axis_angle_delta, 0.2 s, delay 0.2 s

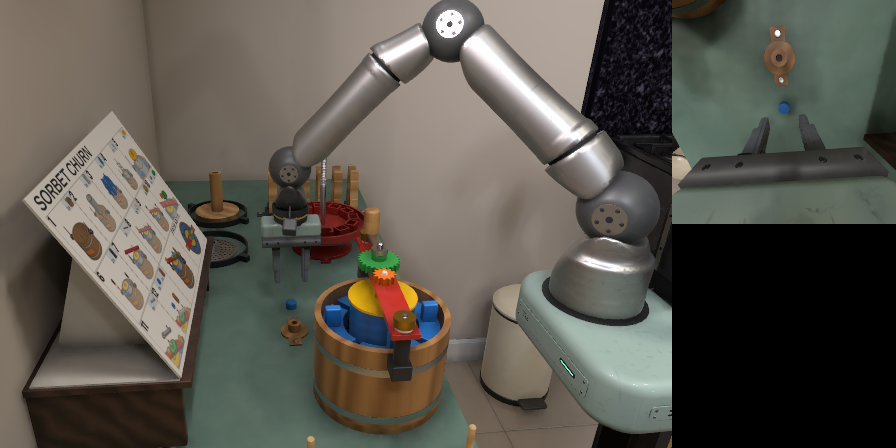R 526 -242 74, -1 0 -100, 100 0 -1, 42. Base. Camera 596 734 632, -14 -90 -41, -99 14 3

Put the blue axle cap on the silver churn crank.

position: 0.0 0.1 -0.9; rotation: -0.64 -0.76 -0.10 0.2
base: 0.0 0.0 0.0
